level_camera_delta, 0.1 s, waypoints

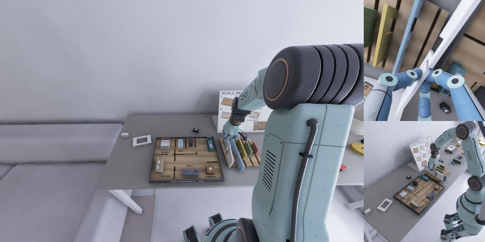R 269 579 443, 1 100 1, -100 1 9, 2, tips 0 -12 147, 5 5 146, -7 5 145. Base. Camera 693, 0 69 72, 100 0 0

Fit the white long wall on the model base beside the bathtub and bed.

R460472495500526500498t500513493i486490490m512492492 B500500500
